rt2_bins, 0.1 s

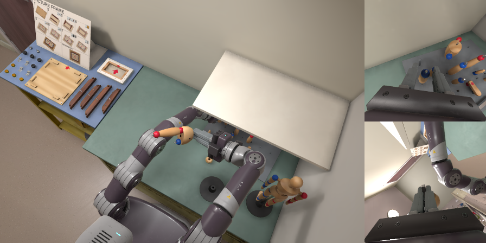R 399 -24 446, 10 97 -24, -56 -14 -82, 7. L 713 -33 93, 62 -45 -64, -60 -80 -1, 39. Base. Camera 57 -154 1284, 39 21 -90, 49 -87 0

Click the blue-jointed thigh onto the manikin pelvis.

0 128 128 128 128 128 128 254 128 128 128 128 128 128 255 128 128 128
